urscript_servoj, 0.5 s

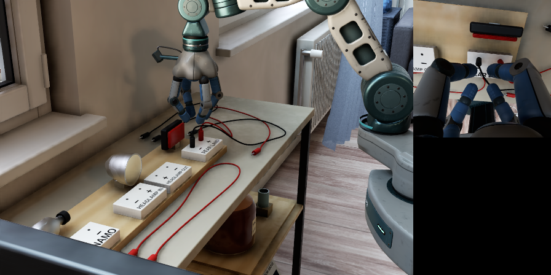R joints 72 -61 27 78 0 75 143, 543 -239 125, 1 0 -100, -90 -44 0, 29, tips 0 -24 158, 24 0 157, 0 25 157, -24 0 158. Torso joints 436. Base. Camera 517 1042 576, 0 -93 -37, -100 0 0
servoj([1.2484, -1.0603, 0.4683, 1.3633, 0.0006, 1.3048, 2.4998])
rq_move(208)
set_thumb([0.000, -0.024, 0.158])
set_index([0.024, 0.000, 0.157])
set_middle([0.000, 0.025, 0.157])
set_ring([-0.024, 0.000, 0.158])
set_torso([0.436])
set_base([0.000, 0.000, 0.0000])

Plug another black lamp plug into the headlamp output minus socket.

servoj([1.2791, -0.8475, 0.6193, 1.0640, -0.0161, 1.4565, 1.6547])
set_thumb([0.000, -0.024, 0.157])
set_middle([0.000, 0.024, 0.157])
set_base([0.000, 0.000, -0.0001])
